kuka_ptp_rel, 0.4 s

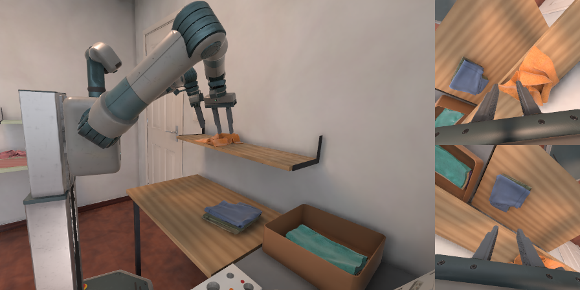R joints 142 42 -122 118 112 -63 26, 562 -175 453, 33 17 -93, -64 76 -8, 45. L joints 120 20 -88 112 99 -98 66, 542 48 462, 37 11 -92, 37 89 26, 43. Torso joints 682. Base. Camera 103 -1009 564, 44 88 -19, 89 -44 4

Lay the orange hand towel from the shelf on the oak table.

R: PTP_REL {A1 -0.12, A2 0.09, A3 -0.05, A4 -0.13, A5 -0.01, A6 0.01, A7 -0.19}
L: PTP_REL {A1 -0.07, A2 -0.11, A3 -0.07, A4 -0.31, A5 -0.08, A6 -0.01, A7 -0.22}
SET_base({forward -26.0, left 81.5, turn_left 4.28})
